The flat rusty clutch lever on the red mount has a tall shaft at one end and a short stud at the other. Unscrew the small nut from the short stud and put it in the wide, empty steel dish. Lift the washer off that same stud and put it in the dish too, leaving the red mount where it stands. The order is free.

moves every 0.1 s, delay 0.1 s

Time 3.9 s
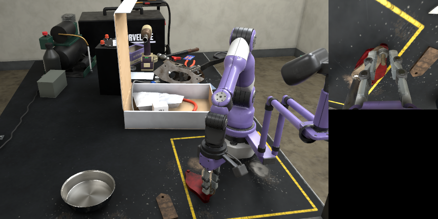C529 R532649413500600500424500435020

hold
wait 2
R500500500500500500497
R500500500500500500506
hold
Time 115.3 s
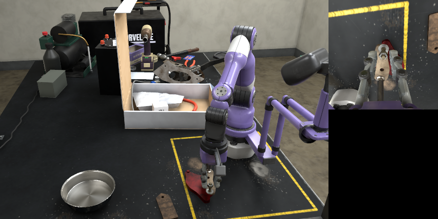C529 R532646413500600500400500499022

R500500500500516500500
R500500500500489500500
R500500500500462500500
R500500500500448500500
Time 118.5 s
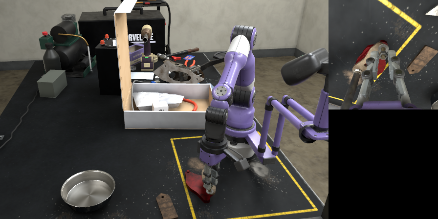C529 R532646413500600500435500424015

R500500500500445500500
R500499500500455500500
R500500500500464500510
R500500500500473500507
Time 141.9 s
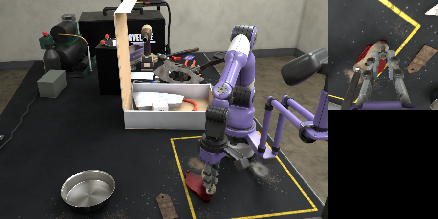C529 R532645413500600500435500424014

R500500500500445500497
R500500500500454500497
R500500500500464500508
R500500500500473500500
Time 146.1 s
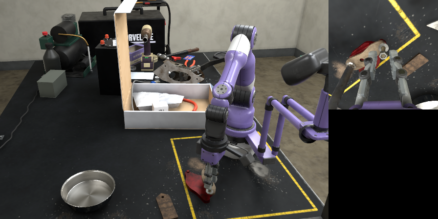C529 R532644413500600500437500423021

R500500500500555500500
R500500500500546500500
R500500500500536500490
R500500500500527500500
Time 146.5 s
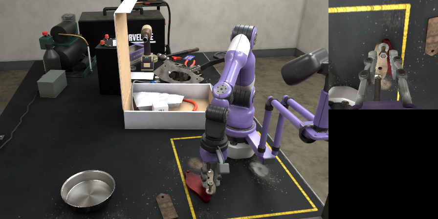C529 R532644413500600500401500484021

R500500500500516500500
R500500500500489500500
R500500500500463500500
R500500500500449500500
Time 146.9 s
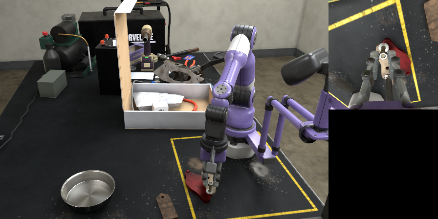C529 R532644413500600500400500508015

R500500500500443500495
R500500500500441500500
R500500500500441500500
R500500500500443500500
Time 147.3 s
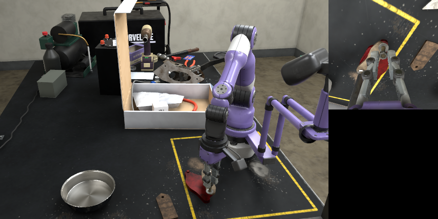C529 R532644413500600500427500432015

R500500500500446500500
R500500500500454500500
R500500500500464500510
R500500500500473500507
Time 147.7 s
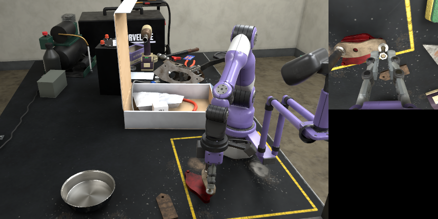C529 R532644413500600500498500400015

R500500500500484500500
R500500500500511500500
R500500500500538500500
R500500500500552500500
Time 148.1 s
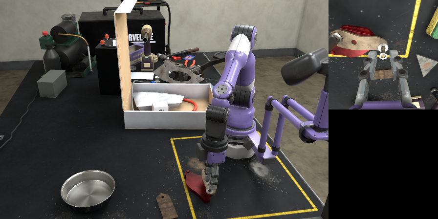C529 R532644413500600500515500401022

R500500500500557500500
R500500500500558500500
R500500500500558500500
R500500500500557500500
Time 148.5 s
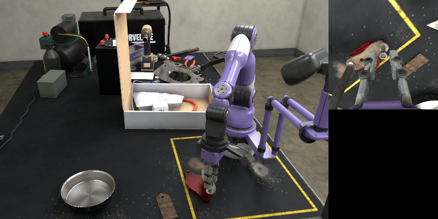C529 R533644413500600500446500416022

R500500500500555500500
R500500500500546500500
R500500500500536500489
R500500500500527500500
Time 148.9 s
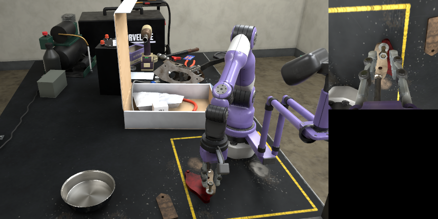C529 R533644413500600500401500485022

R500500500500516500500
R500500500500489500500
R500500500500462500500
R500500500500448500500
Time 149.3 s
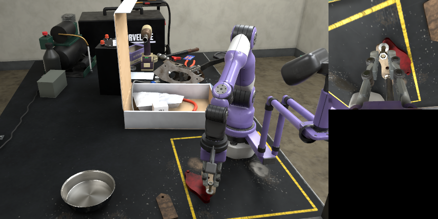C529 R532644413500600500400500509015

R500500500500444500495
R500500500500442500500
R500500500500442500500
R499500500500442500500
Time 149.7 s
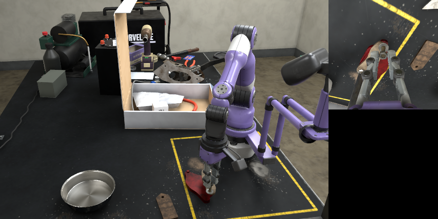C529 R533644413500600500427500432015

R499500500500445500500
R500500500500454500500
R500500500500464500510
R500500500500473500507
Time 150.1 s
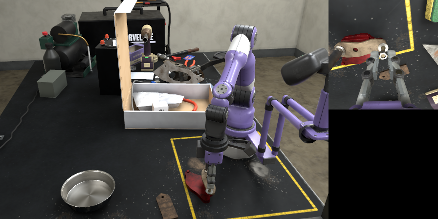C529 R532644413500600500498500400015

R500500500500484500500
R500500500500511500500
R500500500500538500500
R500500500500552500500
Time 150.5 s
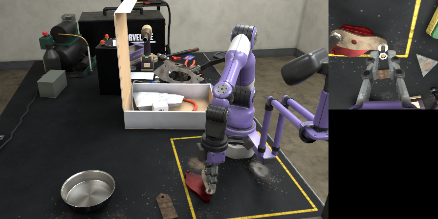C529 R532644413500600500522500402016

R500500500500557500500
R500500500500558500500
R500500500500558500500
R500500500500557500500
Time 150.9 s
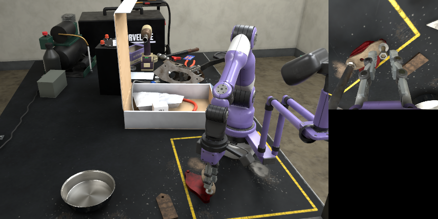C529 R532644413500600500437500423022

R500500500500555500500
R500500501500546500500
R500500501500536500489
R500500500500527500500
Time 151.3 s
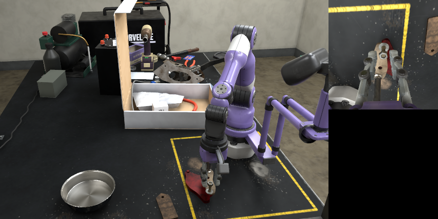C529 R532644413500600500400500492022

R500500500500516500500
R500500500500489500500
R500500500500463500500
R500500500500448500500
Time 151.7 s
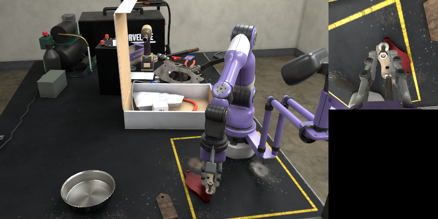C529 R532644413500600500400500508015

R500500500500443500500
R500500500500442500495
R501500500500442500500
R501500500500442500500
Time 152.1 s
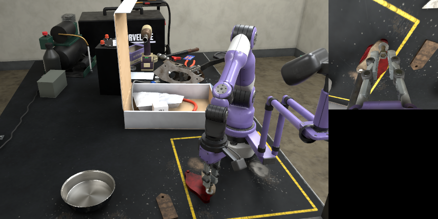C529 R532644413500600500427500432015

R500500500500445500500
R500500500500454500500
R500500500500464500510
R500500500500473500507
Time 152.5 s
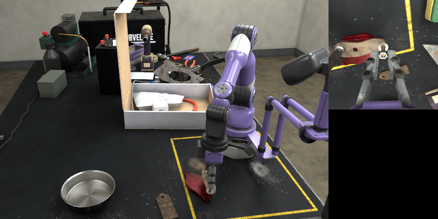C529 R532644413500600500499500400015

R500500500500481500500
R500500500500490500500
R500500500500497500500
hold
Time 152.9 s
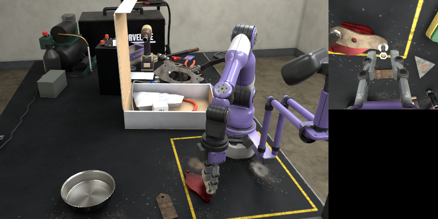C529 R532644413500600500529500404025

hold
hold
hold
R500500500500521500500
R500500500500543500500
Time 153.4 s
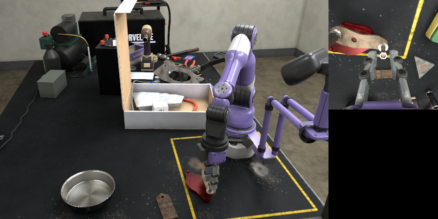C529 R532644413500600500529500404022

R500500500500553500500
R500500500500557500500
R500500500500558500500
R500500500500558500500
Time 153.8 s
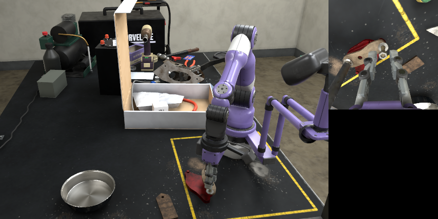C529 R532644413500600500455500411022

R500500500500558500500
R500500500500555500500
R500500500500546500500
R500500500500535500489
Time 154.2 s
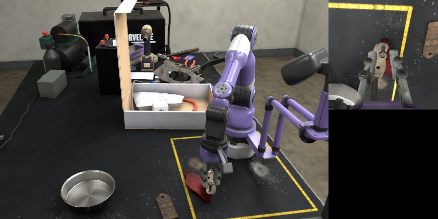C529 R532644413500600500403500477022

R500500500500526500500
R500500500500516500500
R500500501500490500500
R500500501500463500500
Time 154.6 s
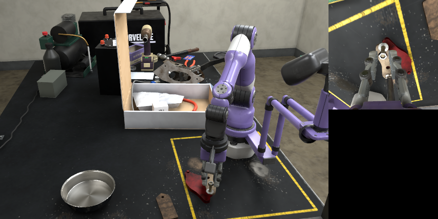C529 R532644413500600500401500515015

R500500500500448500500
R500500500500443500500
R500500500500442500497
R500500500500442500497
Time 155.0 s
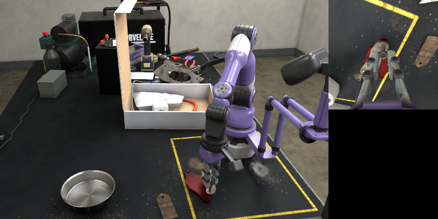C529 R532644413500600500419500441014

R500500500500442500497
R500500500500444499497
R500500500500454499497
R500500500500464500510
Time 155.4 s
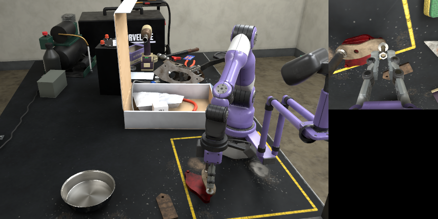C529 R532644413500600500483500401014

R500500500500473500508
R500500500500484500500
R500500500500511500500
R500500500500538500500
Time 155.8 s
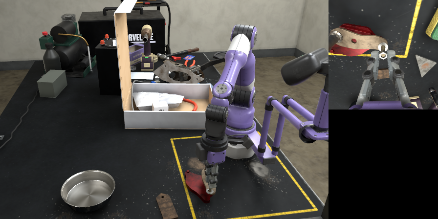C529 R532644413500600500522500402015

R500500500500552500500
R500500500500557500500
R500500500500558500500
R500500500500558500500
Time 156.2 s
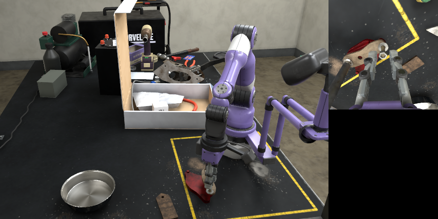C529 R532644413500600500446500416022

R500500500500558500500
R500500500500555500500
R500500500500545500500
R500500500500536500489
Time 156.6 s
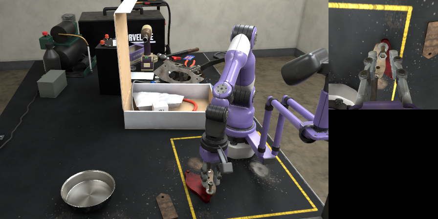C529 R532644413500600500401500485022

R500500500500527500500
R500500500500516500500
R500500500500489500500
R500499500500462500500
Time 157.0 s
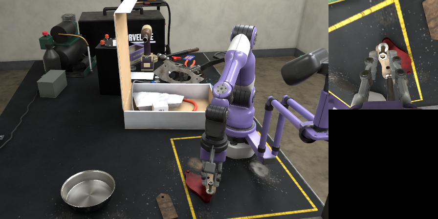C529 R532644413500600500401500515014

R500499500500448500500
R500500500500444500500
R500500500500442500497
R500499500500442500497
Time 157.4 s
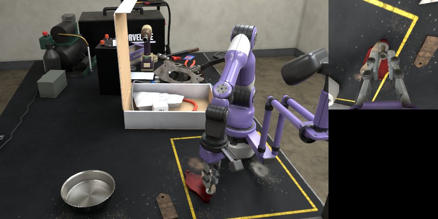C529 R532644413500600500420500441014

R500499500500442500497
R500500500500445500500
R500500500500454500500
R500500500500464500508
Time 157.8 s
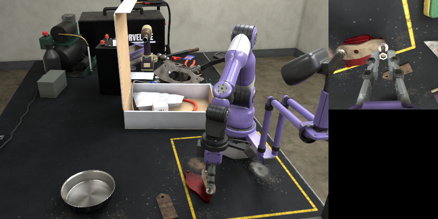C529 R532644413500600500491500400014

R500500500500473500500
R500500500500484500500
R500500500500511500500
R500500500500538500500
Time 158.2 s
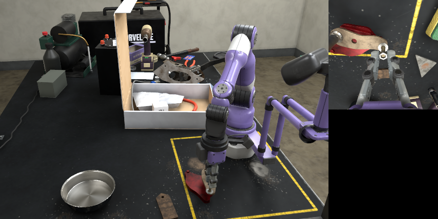C529 R532644413500600500522500402015

R500500500500552500500
R500500500500557500500
R500500500500558500500
R500500500500558500500
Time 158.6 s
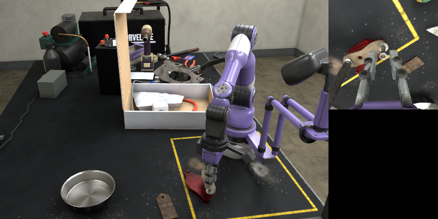C529 R532644413500600500446500416022

R500500500500558500500
R500500500500555500500
R500500500500546500500
R500500500500536500489
